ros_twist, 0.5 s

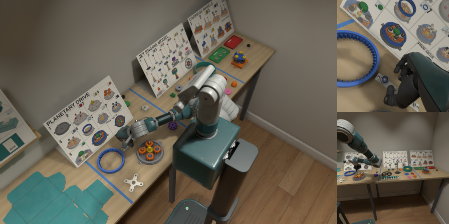R 494 -13 40, -1 1 -100, 100 2 -1, 19, tips 17 23 106, 17 71 108, 7 43 74, -10 40 66, -21 39 59. Base. Camera -150 525 1351, 34 -51 -79, -83 -56 0

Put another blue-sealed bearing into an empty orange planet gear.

twist: {linear: {x: 0.000, y: 0.000, z: -0.015}, angular: {x: 0.01, y: 0.00, z: -0.01}}
gripper: {position: 0.019}
thumb: {thumb_x: 0.000, thumb_y: 0.000, thumb_z: 0.000}
index: {index_x: 0.000, index_y: 0.000, index_z: 0.000}
middle: {middle_x: 0.000, middle_y: 0.000, middle_z: 0.000}
ring: {ring_x: 0.000, ring_y: 0.000, ring_z: 0.000}
little: {little_x: 0.000, little_y: 0.000, little_z: 0.000}
cmd_vel: {linear: {x: 0.000, y: 0.000}, angular: {z: 0.000}}
